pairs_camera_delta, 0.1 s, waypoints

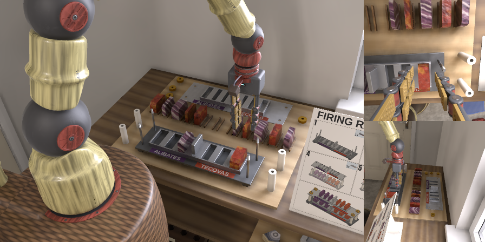R 188 2 1210, 8 77 63, 88 25 -41, 37. Base. Camera 956, -8 -77 -63

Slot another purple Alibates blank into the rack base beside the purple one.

position x=+64 y=-19 z=+94 rotation rx=-0.3 ry=-0.2 rz=+0.2 | base forward=+1 left=+0 turn_left=+0.0
